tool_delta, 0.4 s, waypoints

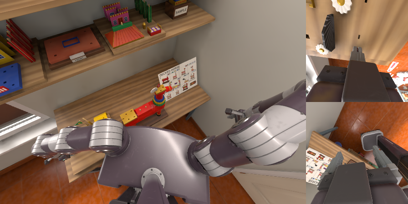R 441 645 182, 1 100 0, -20 1 -98, 94. L -627 992 59, -1 100 0, 50 1 -87, 3. Base. Camera 1044, 0 89 46, 100 0 0

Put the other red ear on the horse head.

R500500500 L503498463500500500497 B500500500
